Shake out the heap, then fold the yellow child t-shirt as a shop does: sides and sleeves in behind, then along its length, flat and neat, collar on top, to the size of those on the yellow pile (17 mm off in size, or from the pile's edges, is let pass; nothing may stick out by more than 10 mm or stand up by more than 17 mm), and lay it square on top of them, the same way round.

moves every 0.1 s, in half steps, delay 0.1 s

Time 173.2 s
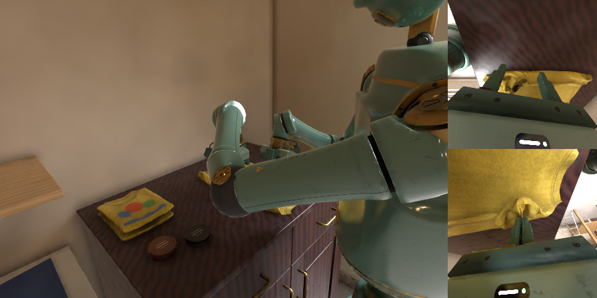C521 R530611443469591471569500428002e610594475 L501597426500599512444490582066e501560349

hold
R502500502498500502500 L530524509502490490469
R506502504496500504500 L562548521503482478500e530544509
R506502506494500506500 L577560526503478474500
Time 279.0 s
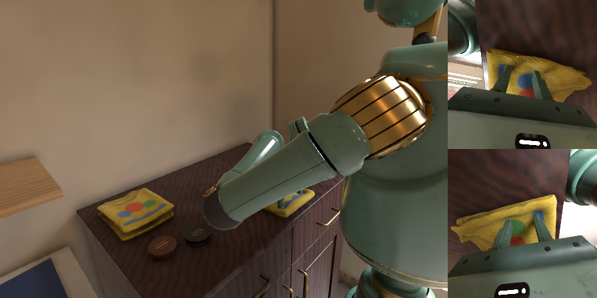C521 R554621451489599491570501428044e626587479 L534621431510599510431500572043e495577362

R531500467e516508494 L531502467
R520500480e510506496 L520502480
R508500494 L508500492
hold
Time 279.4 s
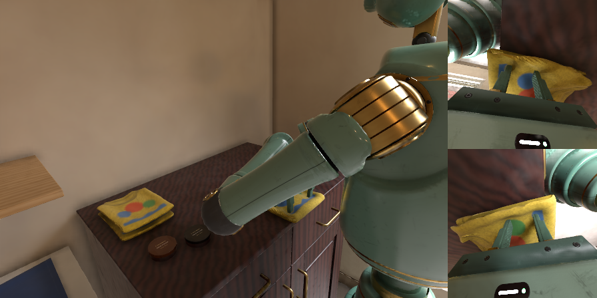C521 R560621445489599491570501428044e629589478 L539622425510599510431499572043e495578359

hold
hold
hold
R500486500500500500505 L500486500500500500506
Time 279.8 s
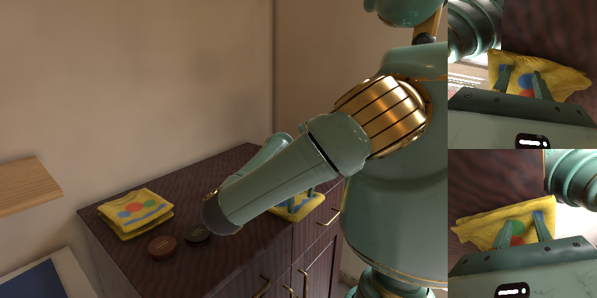C521 R560621445490599490570500428044e629589478 L540621425510599510431500572043e495578359

R502470500 L500470498e492488506
R502462502500500500497 L500462498500500500497
R502460502502500500500 L498460498500500502500
R498456512510502504500 L488456502506498510500
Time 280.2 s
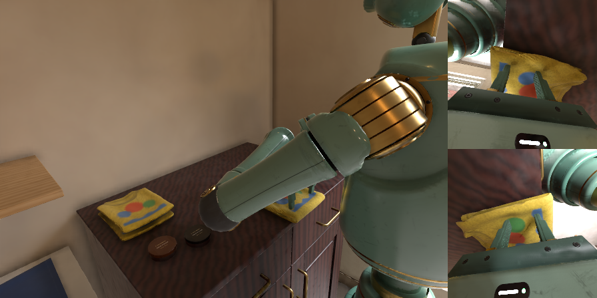C521 R560617445489599491570501428047e627586481 L539617424510599510431500572049e493575360

R495450522520502510500 L478450507510498520500
R495446526526502511500e479460529 L474446509513498526500
R495448526526502511500 L476448509513496526500
R496468516516502508500 L486468506508498516500
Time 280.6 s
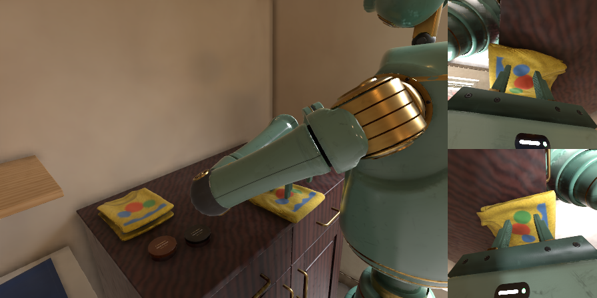C521 R559607449484599503568513428046e623578487 L536607426498599516431487571046e489568364

R498488506 L494488502
hold
hold
B499500500
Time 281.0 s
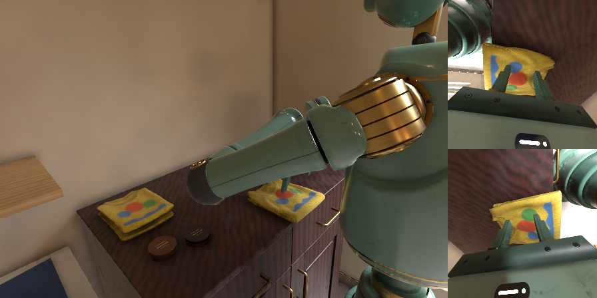C521 R559602451481598510567521429046e621574489 L534603426491598520431480570046e488564366

B492500500
B478500499
B463501498
L508496494502500502500 B451501498
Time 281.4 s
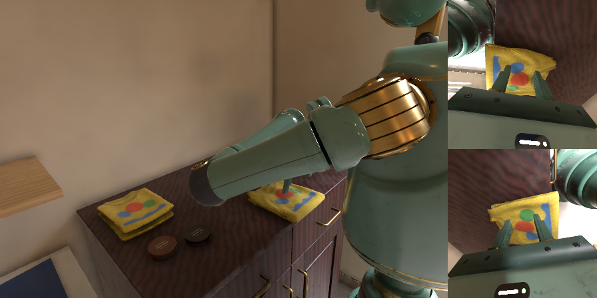C521 R561603449481598510567520429046e624574487 L536603424491598519431480570046e491564363

B444501498
B442501498
B445501497
B453500498
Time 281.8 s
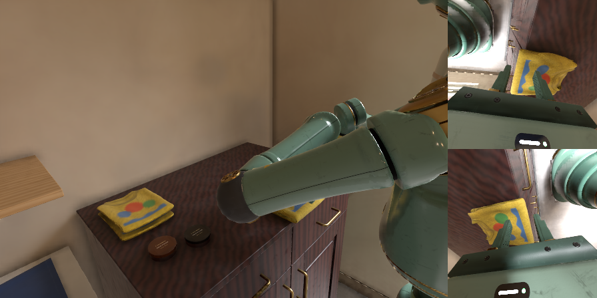C521 R577602432481598510566521428046e640574470 L552603408491598520432479570046e506564348

B465500499
B480500499
hold
hold
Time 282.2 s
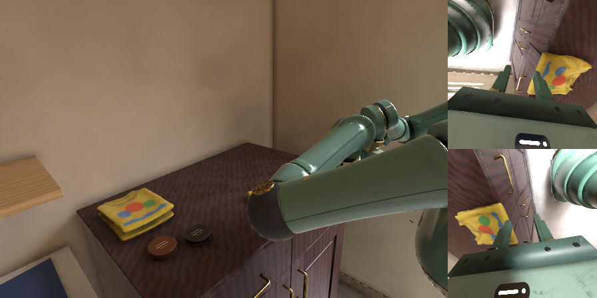C521 R589602421480597511566521428046e651574459 L563602397490597520432479570046e516564338

hold
hold
hold
hold
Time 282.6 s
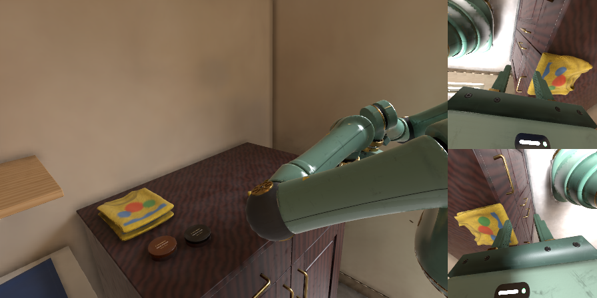C521 R588602421481598510566521428046e651574459 L563603397491598520432479570046e516564337

hold
hold
hold
hold
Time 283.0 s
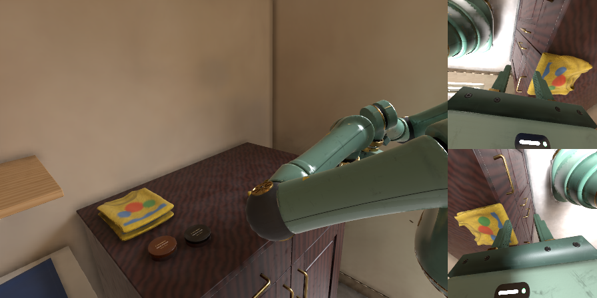C521 R588602422481598510566521428046e651574459 L563603397491598520432479570046e516564338

Le486468506
Le476438513
Le474422515
Le480422516
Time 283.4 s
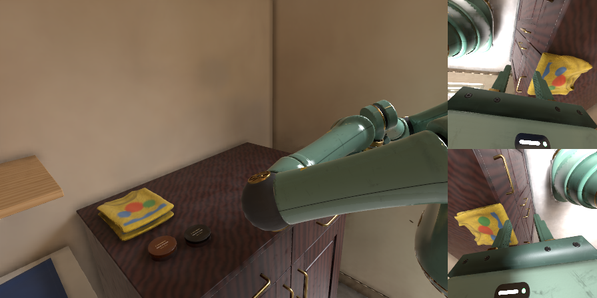C521 R588602422481598510566521428046e651574459 L563603397490597520432479570046e514558339

Le486422518
L502498500e490420520
Le497418522
Re498480512 Le498440514
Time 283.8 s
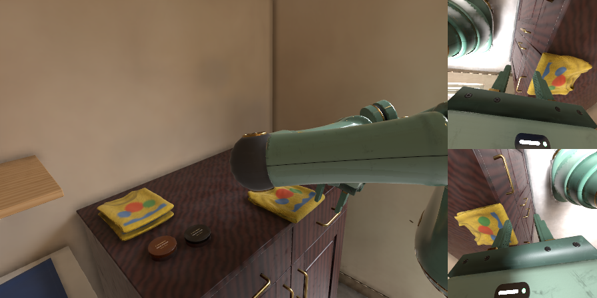C521 R588602421481598510566521428046e651574459 L563603397490597520432479570046e511542343

Re495452530 L500498498
Re491432538
Re489426536
Re489420532
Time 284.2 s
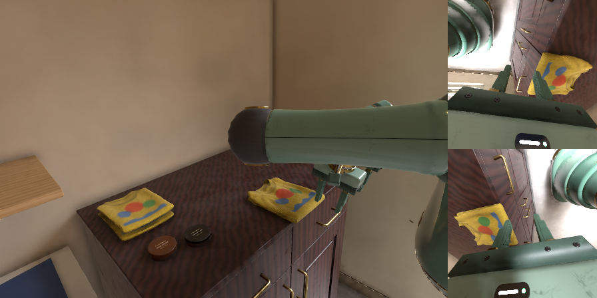C521 R588603421481598511566521428046e650566464 L563603397490597520432479570046e511534345

Re487418526
R502498498e485416522
Re480418514
Re480414510
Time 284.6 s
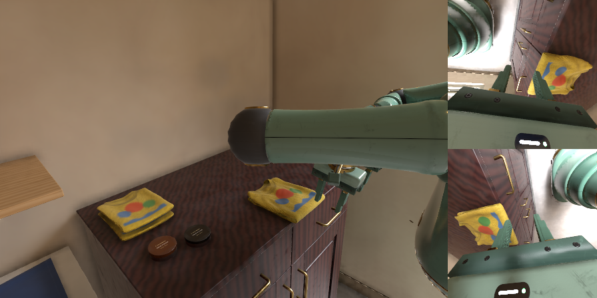C521 R588603422480597511566521428046e647549470 L563603397491598520432479570046e511534345

R500500500502500500505e478422505 L500500500502500502505
R496508506512498510500e482458498 L496508504510502512500
R492514508520496518500 L492516506521504522500
R490516508527494523500 L490518508525504525497
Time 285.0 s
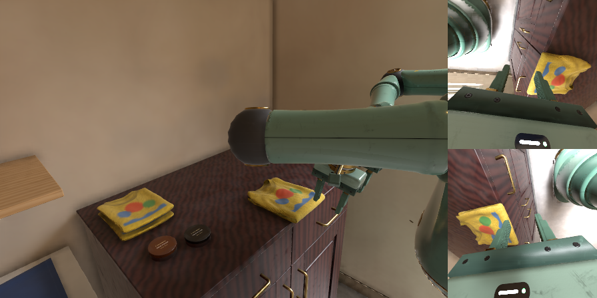C521 R588603422478596514566526429051e642535471 L562603398488597523433475570051e511535345

R488516510529496525500 L490516510527502527500
R488516510529496525500 L488516508527502527500
R490516508527494523500 L490514508527504527500
R490514508529494523503 L490514508525504525500
